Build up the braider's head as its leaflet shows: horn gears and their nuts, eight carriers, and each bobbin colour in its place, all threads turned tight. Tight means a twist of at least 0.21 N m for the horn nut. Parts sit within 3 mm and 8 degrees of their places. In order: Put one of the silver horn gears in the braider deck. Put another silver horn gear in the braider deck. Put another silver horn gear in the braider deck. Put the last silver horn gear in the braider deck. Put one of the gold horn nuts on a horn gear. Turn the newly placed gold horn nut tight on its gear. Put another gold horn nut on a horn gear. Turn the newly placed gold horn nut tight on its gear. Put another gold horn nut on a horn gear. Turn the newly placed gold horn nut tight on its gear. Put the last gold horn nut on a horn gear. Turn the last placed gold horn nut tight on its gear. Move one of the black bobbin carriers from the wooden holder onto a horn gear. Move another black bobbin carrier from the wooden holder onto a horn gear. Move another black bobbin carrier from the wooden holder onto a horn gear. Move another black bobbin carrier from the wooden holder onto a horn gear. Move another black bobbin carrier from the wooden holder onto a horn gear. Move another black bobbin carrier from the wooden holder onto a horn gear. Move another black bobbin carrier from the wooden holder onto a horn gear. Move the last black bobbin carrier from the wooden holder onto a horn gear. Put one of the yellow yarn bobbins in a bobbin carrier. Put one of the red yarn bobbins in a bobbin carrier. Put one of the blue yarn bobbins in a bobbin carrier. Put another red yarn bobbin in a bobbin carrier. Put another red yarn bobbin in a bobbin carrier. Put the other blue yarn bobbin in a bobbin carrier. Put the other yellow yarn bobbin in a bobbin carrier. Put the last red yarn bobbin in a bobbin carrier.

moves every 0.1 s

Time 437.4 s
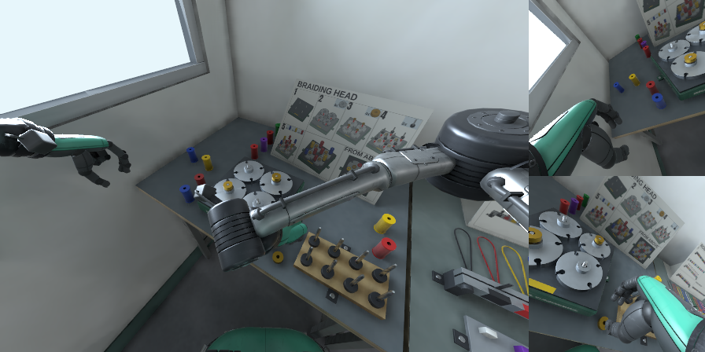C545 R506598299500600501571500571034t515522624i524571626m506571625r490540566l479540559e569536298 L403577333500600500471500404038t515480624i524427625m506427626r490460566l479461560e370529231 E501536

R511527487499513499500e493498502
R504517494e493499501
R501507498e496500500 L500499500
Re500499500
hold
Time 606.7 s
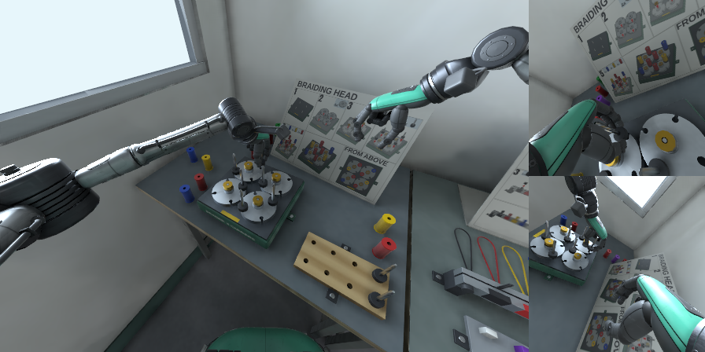C545 R566562347500600500431501572037t515521624i524573625m506573625r490540566l479539559e619536259 L495592364500600500467500406019t515470624i524436625m506435624r490457556l478459551e416553295 E501536

L501501499
L501502500
L500504500
L500506500
L499508499
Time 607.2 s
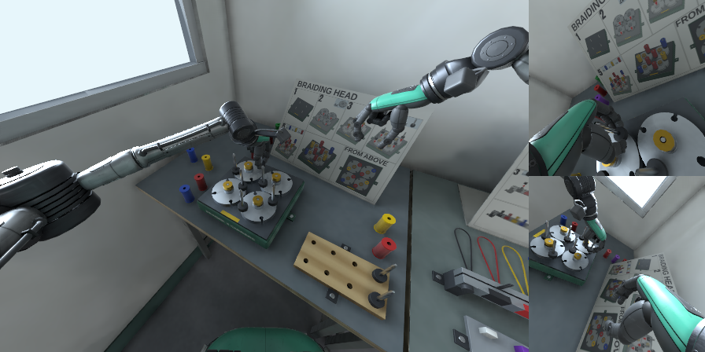C545 R566562347500600500431501572037t515521624i524573625m506573625r490540566l479539559e619536259 L496594364500600500467500406019t515470624i524436625m506435624r490457556l478459551e416554295 E501536

L500509499
L500508500
L500505500
hold
hold
hold
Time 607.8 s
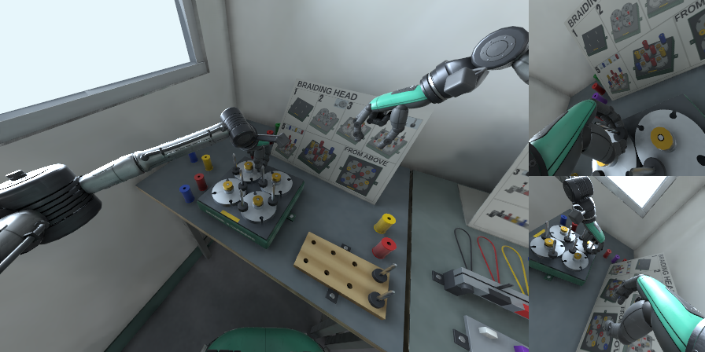C545 R566562347500600500431501572037t515521624i524573625m506573625r490540566l479539559e619536259 L495597364500600500467500406019t515470624i524436625m506435624r490457556l478459551e416555294 E501536

hold
Lt502486496i498510497m500505498
Lt501495499i499503499m500502499
Lt500501500i500499500m500499500
Lt500501500i500499500m500498500
Lt500501500i500498500m500498500
Lt500502500i500498500m500497500
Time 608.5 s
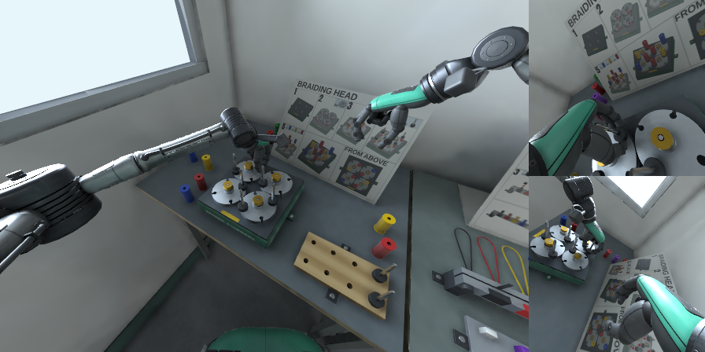C545 R566562347500600500431501572037t515521624i524573625m506573625r490540566l479539559e619536259 L495597364500600500467500406024t515472624i524433626m506433624r490457556l478459551e416555294 E501536

Lt500504500i500496500m500496500
Li500497500m500497500
Lt500504500m500500501
Lm500502500
L500498500
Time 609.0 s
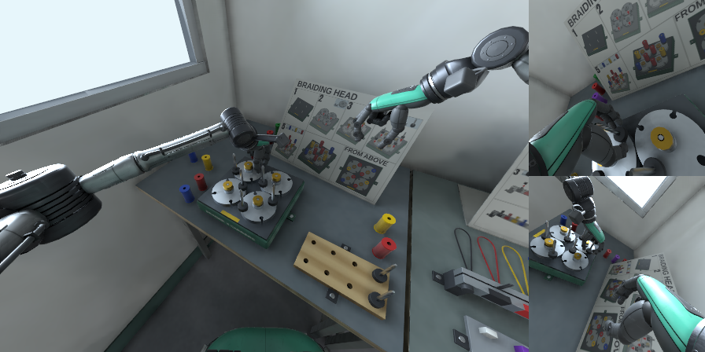C545 R566562347500600500431501572037t515521624i524573625m506573625r490540566l479539559e619536259 L495597364500600500467500406031t515476624i524430626m506431625r490457556l478459551e416555294 E501536

L500488500
L500476500r500501501l500501501
L500466500m500499501r500503503
L501463499m500498501r500502506l500501504e500482505
L503459497500503500500i499500500l501501504
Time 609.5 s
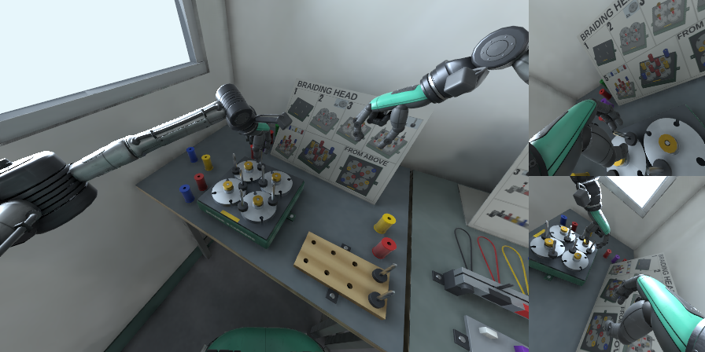C545 R566562347500600500431501572037t515521624i524573625m506573625r490540566l479539559e619536259 L496583364500600500466500406031t515477624i524430626m506431625r490460560l478460553e416550296 E501536

L507459492500505500500r500500503l501501506
L517466481500508500500r500500502
L526476470500510500500r500500502l500501504
L533489461500513500500r500500502l500500502
L536498459500514500500r500500502
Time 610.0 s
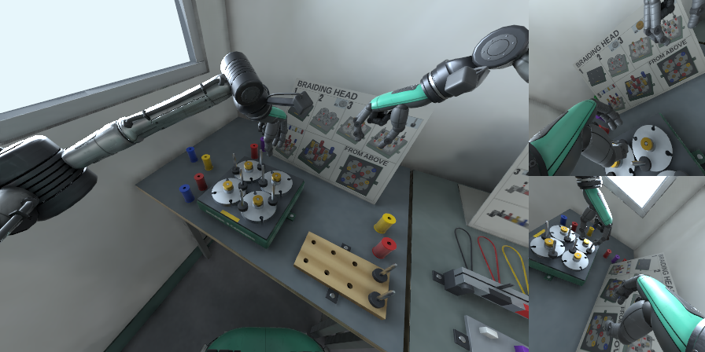C545 R566562347500600500431501572037t515521624i524573625m506573625r490540566l479539559e619536259 L507571351500600501451501413032t515477624i524430626m506430625r490460564l478461559e418545298 E501536

L537506457499516500500r500500502
L537508458499517500500r500500502e513503504
L537509458499518500500
L537508458500518500500
L536509457500518500500
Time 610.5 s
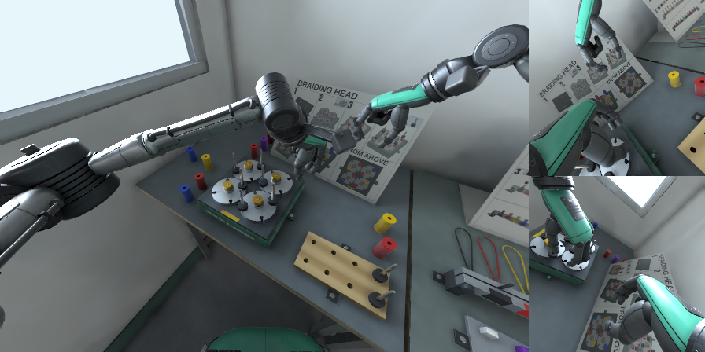C545 R566562347500600500431501572037t515521624i524573625m506573625r490540566l479539559e619536259 L524574332500600500430500429032t515477624i523430626m506430625r490460566l478461559e425547299 E501536

L536509457500519500500
L536509458499519499500
L537508458499518499500
L536509458500517500500e527503502
L537508458500517500500e529501501
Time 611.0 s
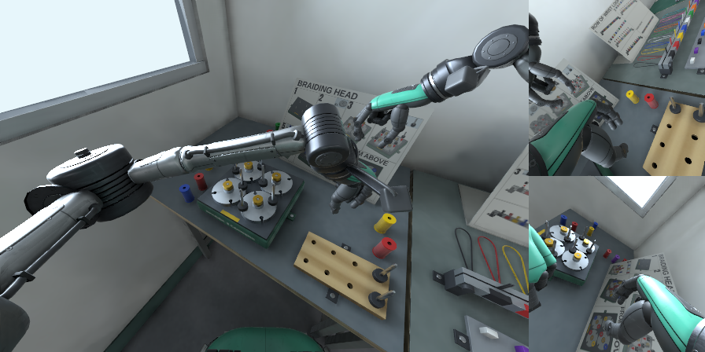C545 R566562347501600500431501572037t515521624i524573625m506573625r490540566l479539559e619536259 L544580308499600500410500457032t515477624i524430626m506430625r490460566l478461559e437551301 E501536

L536509458500516500500
L536509458500515499500
L535510459500513499500e533503498
L533510462500510499500e531493499
L526513470500508500500e525497497
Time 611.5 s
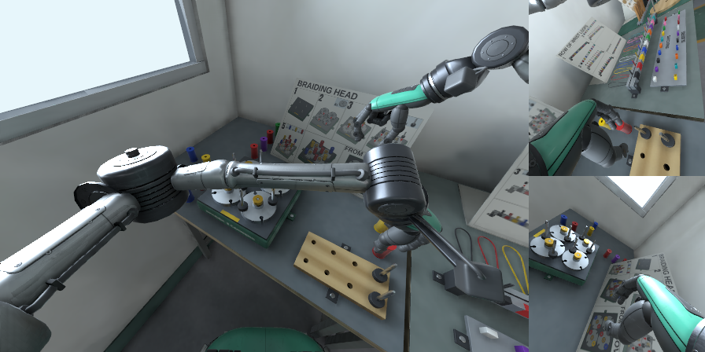C545 R566562347501600500431501572037t515521624i524573625m506573625r490540566l479539559e619536259 L561585288500600500402500479032t515477624i523430626m506430625r490460566l478461559e454550300 E501536

L517516480500505500500
L508527489
L502537496
L499538500
L499530500
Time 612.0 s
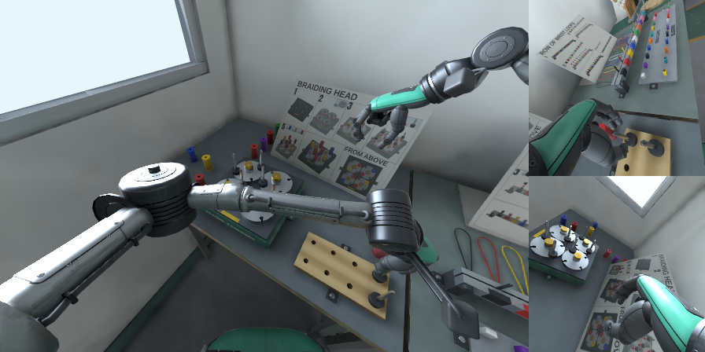C545 R566562347500600500431501572037t515521624i524573625m506573625r490540566l479539559e619536259 L564598285499600500402500482032t515477624i523430626m506430625r490460566l478461559e458556298 E501536

L500517500
hold
hold
hold
L499504500
L499509499
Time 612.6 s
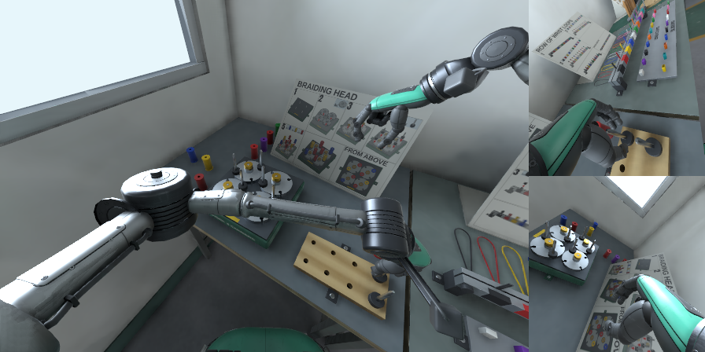C545 R566562347500600500431501572037t515521624i524573625m506573625r490540566l479539559e619536259 L564603285500600500402500482032t515477624i523430626m506430625r490460566l478461559e457559297 E501536

L499513499
L499513500
L499511500
L500507500
hold
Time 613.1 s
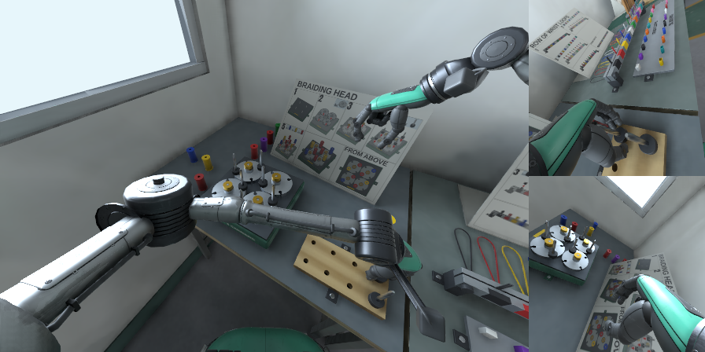C545 R566562347500600500431501572037t515521624i524573625m506573625r490540566l479539559e619536259 L564609285500600500402500482032t515477624i523430625m506430625r490460566l478461559e457562296 E501536

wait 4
L500501500
Li501499500
hold
hold
Lt500495500i500504500m500505500
L500501500t500490500
Li500505500m500505500
Lt500496500i500505500m500505500
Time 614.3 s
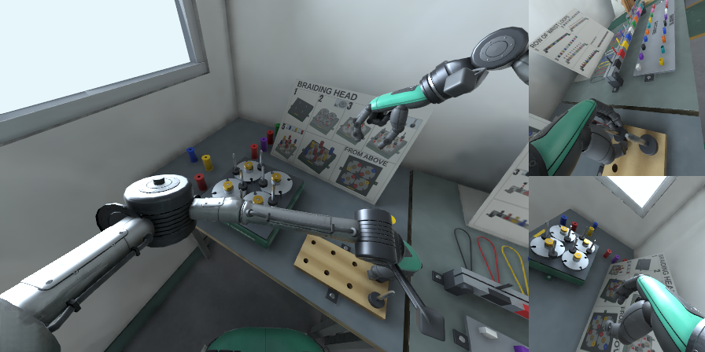C545 R566562347500600500431501572037t515521624i524573625m506573625r490540566l479539559e619536259 L564609285500600500402500482023t515472625i524434625m506434625r490460566l478461559e457562296 E501536

Lt500501500i500503500m500501500
Lt501489497i499505499m500505498r500500499l500500499
Lt502477493i498509497m500509496r500500497l501500497
Lt503468487i498513495m499513494
L500498500t503470488i498513495r500500497
L500492500t503470488i498514495m499514494r500500497l501500498
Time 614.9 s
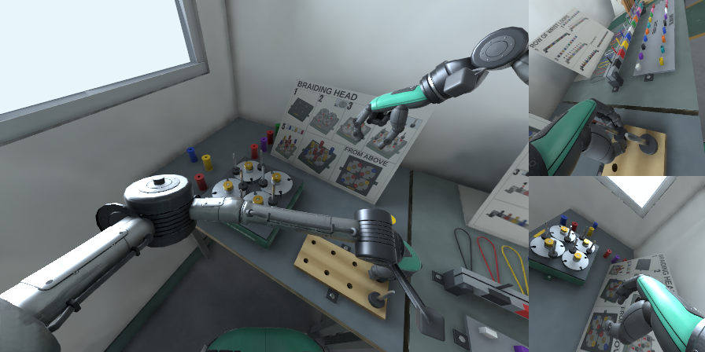C545 R566562347501600500431501572037t515521624i524573625m506573625r490540566l479539559e619536259 L564609285500600500402500482019t515469624i524435625m505436625r490460563l479461557e457562296 E501536

L500485501t503472489i497515495l500500498
L499480503500499499500r500500497l500500498
L493477511500495500500r500500497l500500498e493488506
L483476523500490500500t503473490i498514496m500513495l500499498e484487508
L475478535500486500500e476488508
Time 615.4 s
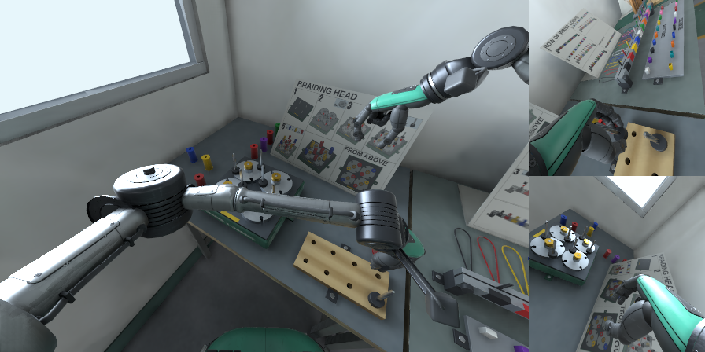C545 R566562347500600500431500572037t515521624i524573625m506573625r490540566l479539559e619536259 L561599289500600500403500475019t515469624i524435625m505436625r491460559l479460553e454557298 E501536

L470482542500483500500t503474490m501512495r499499498l500499498
L469487544500480500500t502475491
L468491545500478500500t502476491i497513495l500499499
L468492545500477501500t502477492i497513496m499511495r500499499l500499499
L468492546500476501500t502478492i497512496r500498499
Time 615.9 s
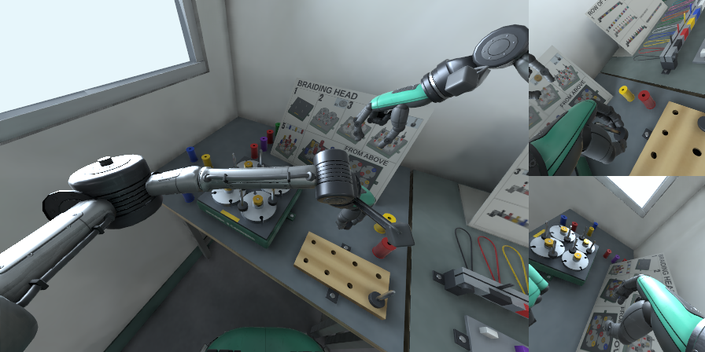C545 R566562347500600500431500572037t515521624i524573625m506573625r490540566l479539559e619536259 L546593311500600500417500444019t515470624i524435625m506436625r490459557l478459551e440554300 E501536

L469492546500476501500e482492500
L468493546500476500500e484492500
L468492546500477500500t502477492i498513496e485492500
L468493546500478501500
L468494545501481501500t502476491m501511495
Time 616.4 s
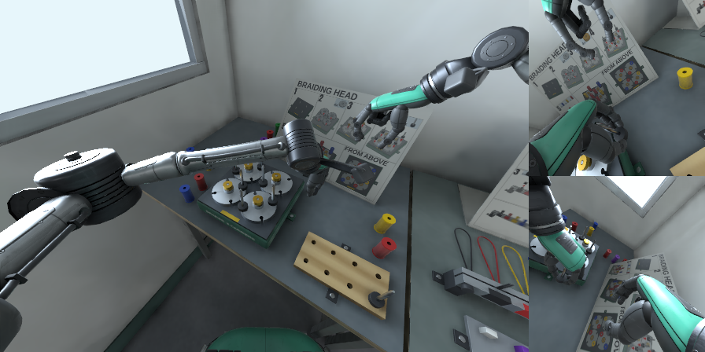C545 R566562347500600500431501572037t515521624i524573625m506573625r490540566l479539559e619536259 L530589334500600499447500416019t515470624i524435625m505436625r490458556l478458551e432551300 E501536

L469496544501483500500
L473502538500486500500
L480508528500490500500
L488509516500494501500
L495505507
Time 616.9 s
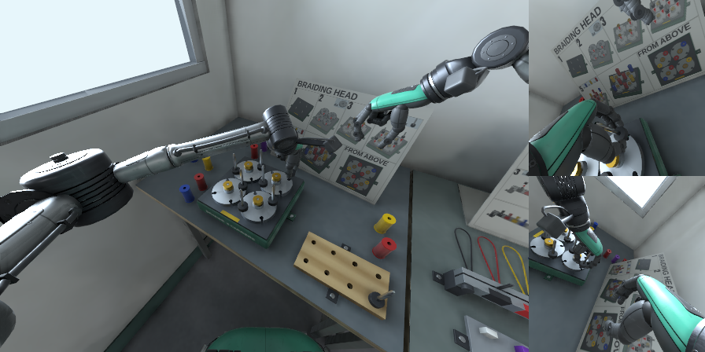C545 R566562347500600500431501572037t515521624i524573625m506573625r490540566l479539559e619536259 L518591351500600499466499406019t515470624i524435625m507436625r490458556l478458551e429551299 E501536

hold
L500500499501500500500
hold
hold
hold
hold
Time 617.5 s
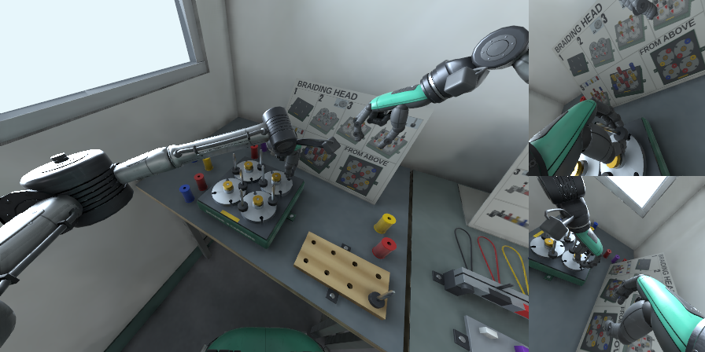C545 R566562347500600500431501572037t515521624i524573625m506573625r490540566l479539559e619536259 L517591351500600500467500406019t515470624i524435625m507436625r490458556l478458551e429552299 E501536

L501499499
hold
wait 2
L499501498
L498502497
L498503498
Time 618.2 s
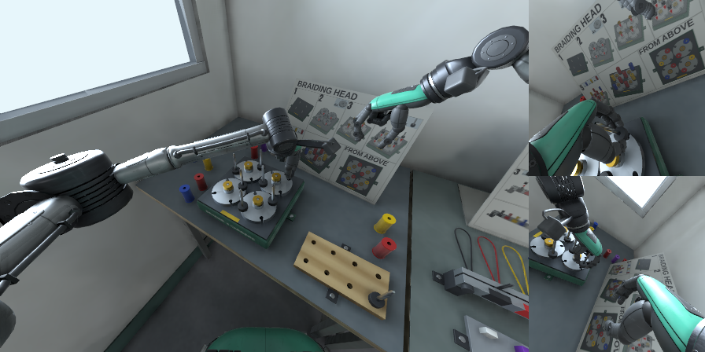C545 R566562347500600500431501572037t515521624i524573625m506573625r490540566l479539559e619536259 L517592351500600500467500406019t515470624i524435625m507436625r490458556l478458551e428552299 E501536

Lt503476492
L500503500
L500504500
L500506499
L500507499
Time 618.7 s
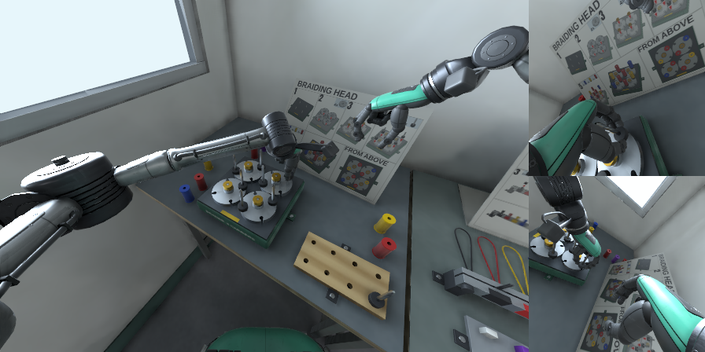C545 R566562347500600500431501572037t515521624i524573625m506573625r490540566l479539559e619536259 L517593351500600500467500406019t515470624i524435625m507436625r490458556l478458551e428553299 E501536

L500509499
L500508500t503477492m499511496e499500500
L500505500
hold
hold
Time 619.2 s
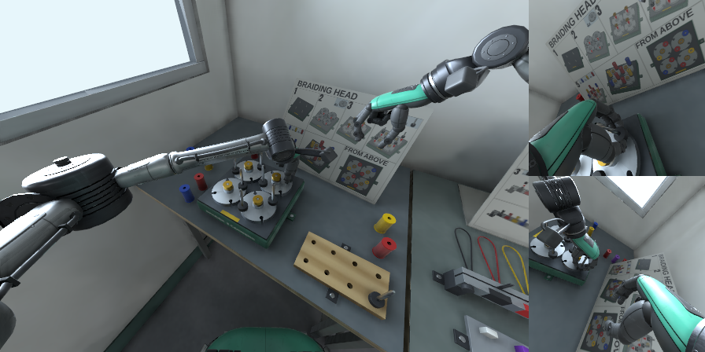C545 R566562347500600500431501572037t515521624i524573625m506573625r490540566l479539559e619536259 L517597350500600500467500406019t515470624i524435625m506436625r490458556l478458551e428553299 E501536

Lt502489497i499506498m500506498
Lt500501500i500501500m501500500
Li500499500m500499500
Lt500501500i500498500m500498500
Lt500501500i500498500m500498500
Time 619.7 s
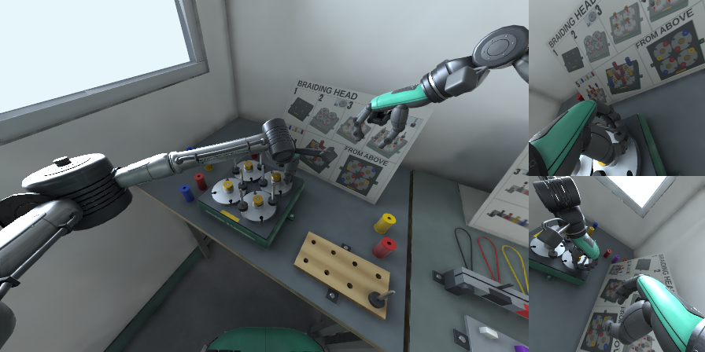C545 R566562347500600500431501572037t515521624i524573625m506573625r490540566l479539559e619536259 L517597351500600500467500406023t515472624i525433626m506434625r490458556l478458551e428553299 E501536

Lt500503500i500497500m500497500
Lt500507500i499495500m500494500r500500503l500501503
Lt500507500i499496500m500496500r500501504
Lt500507500i499499500m500498500r500503504l501502506
Lr500501505
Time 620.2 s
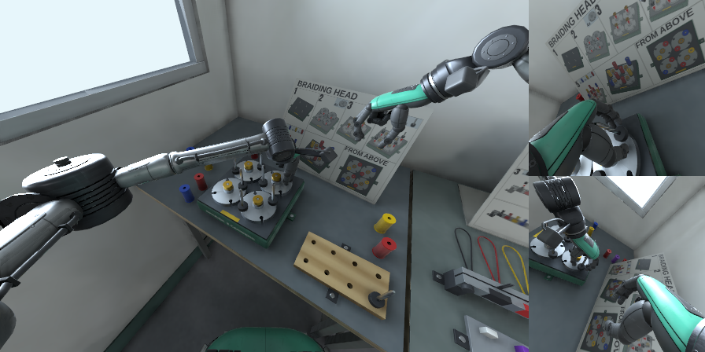C545 R566562347500600500431501572037t515521624i524573625m506573625r490540566l479539559e619536259 L517597350500600500467500406033t515478624i524428626m506429625r490459560l478460554e428553299 E501536

L500494500l500500503
L500483500r500500504l500500502
L500470500t500499500r500500502l500500502
L500464500t500497500r500500502
L501460499500502500500
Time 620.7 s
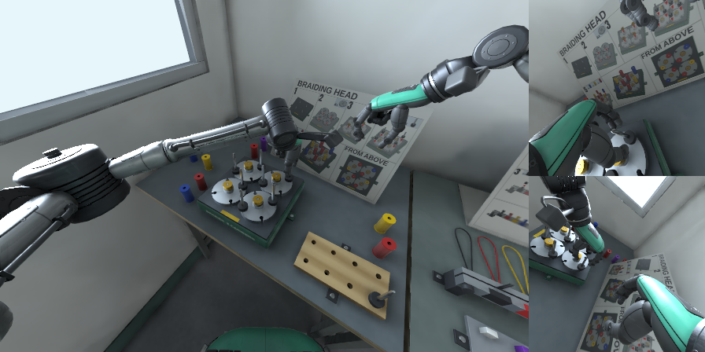C545 R566562347500600500431501572037t515521624i524573625m506573625r490540566l479539559e619536259 L517585350500600500466500406034t515478624i524429626m506429625r490459565l478461559e428550300 E501536

L502456497500504500500r500500501
L505455491500507500500e501478503
L509457482500510500500
L515467470500513500500
L521483459499516500500
